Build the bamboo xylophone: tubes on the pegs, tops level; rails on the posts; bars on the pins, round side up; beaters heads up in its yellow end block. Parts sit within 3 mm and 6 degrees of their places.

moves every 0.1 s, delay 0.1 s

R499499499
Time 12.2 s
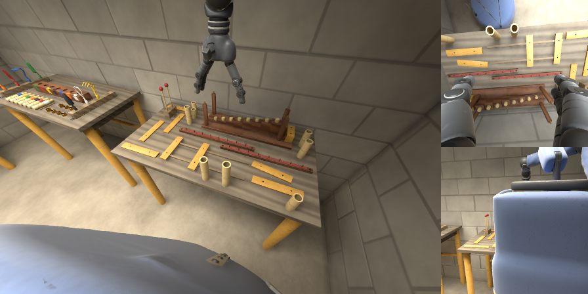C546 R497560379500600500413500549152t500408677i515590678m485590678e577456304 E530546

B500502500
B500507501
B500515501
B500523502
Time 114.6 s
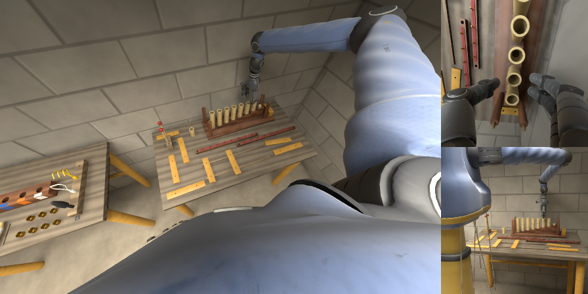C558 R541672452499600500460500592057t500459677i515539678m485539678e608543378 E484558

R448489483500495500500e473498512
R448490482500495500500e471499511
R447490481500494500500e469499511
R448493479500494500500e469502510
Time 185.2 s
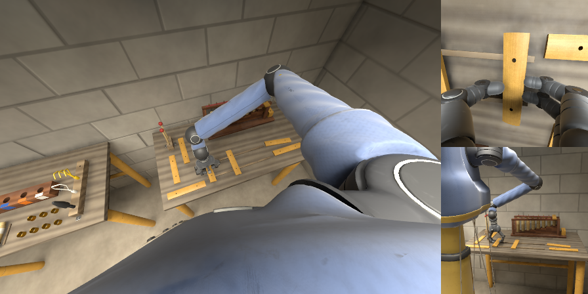C558 R478721342509600504406510466032t500470659i515525659m485525659e557587384 E484558

R506471509e512478506
R511467515e512463509
R516466522500500499500e515452511
R520466528e523456507
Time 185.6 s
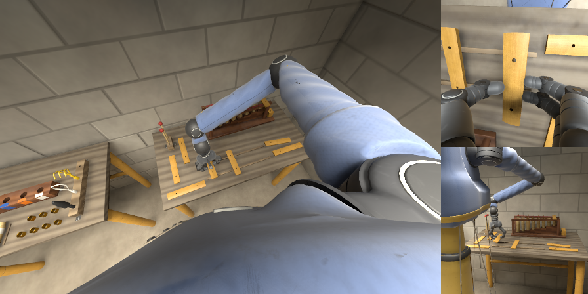C558 R482708347509600504406510466031t500470659i515525659m485525659e561572388 E484558

R523468531t500513493i500493498m500493498e533467502
R525469534500501499500e537469500
R527469536
R527470535500500498500
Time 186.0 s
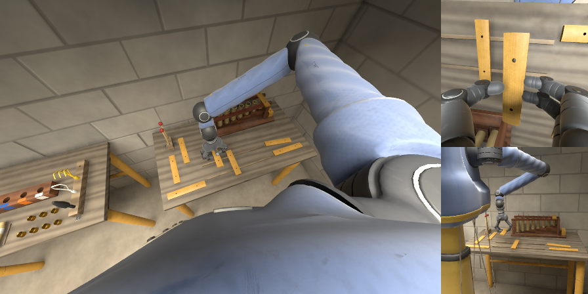C558 R492695362510599504406511466031t500471659i515525659m485525659e576558388 E484558

R527469534
R526468534
R526468535501500498500e531474493
R526470535e527475493
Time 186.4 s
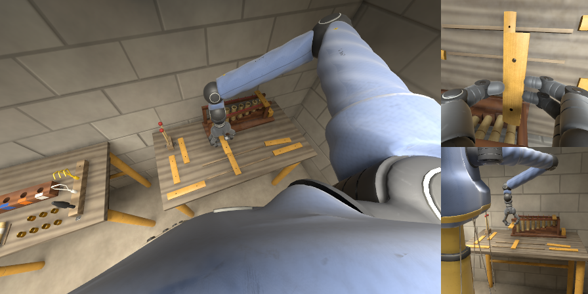C558 R504682377511599504407512466031t500471659i515525659m485525659e591547385 E484558

R526472536e528478491
R526474538501500499500e525479491
R526477540e517471493
R527479542501500498500e513471493
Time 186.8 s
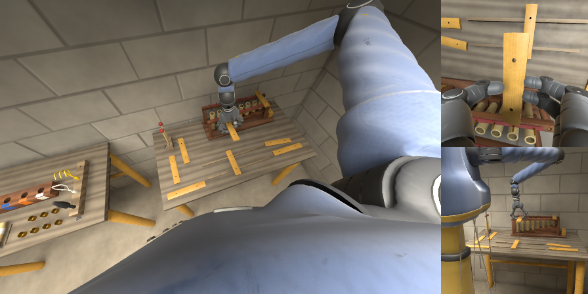C558 R516673394513599505407513466031t500471659i515525659m485525659e601537381 E484558

R527485542e513482493
R528490542e516493492
R529491544501500499500
R531497543
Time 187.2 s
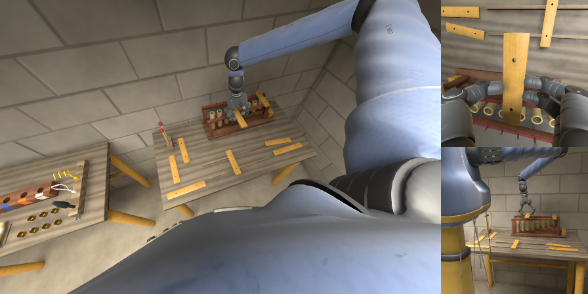C558 R528666413514599505407515466031t500471659i515525659m485525659e607530378 E484558

R530499543501500499500
R530500543
R530500543501500499500
R530501542t500513492m500494499
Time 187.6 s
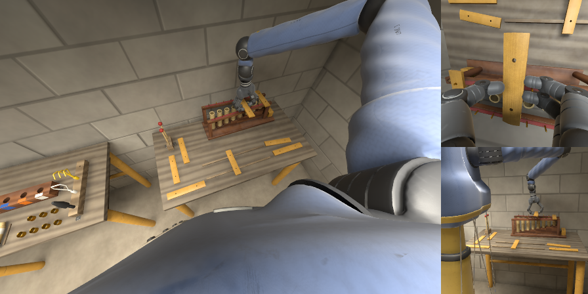C558 R541666432515599505407515466031t500471659i515525659m485525659e610531377 E484558

R530501541
R528501538
R525501534502500499500
R521501529
